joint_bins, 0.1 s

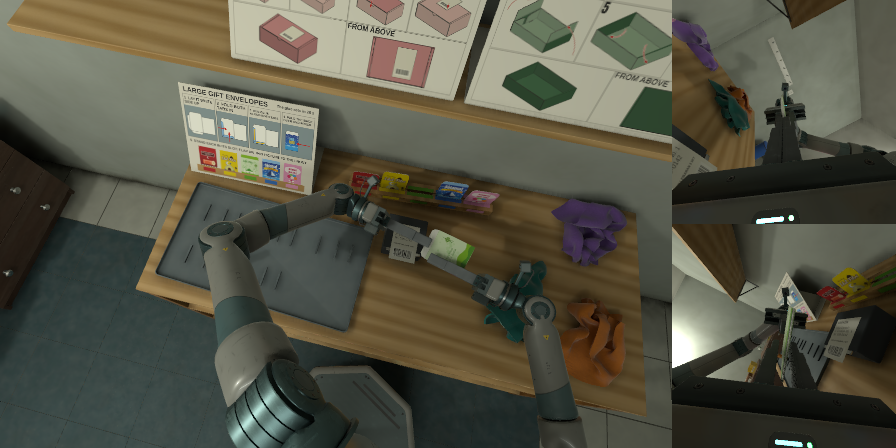R joints 38 9 -53 80 -68 55 -6, 528 215 218, -22 97 -10, 33 -2 -94, 20. L joints 19 55 -39 85 -17 63 139, 550 258 225, 22 -97 11, -34 3 94, 0. Torso joints 820. Base. Camera 170 226 1131, 26 24 -93, 69 -72 1

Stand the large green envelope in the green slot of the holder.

128 128 128 128 128 128 128 52 128 128 128 128 128 128 128 0 128 128 128 128
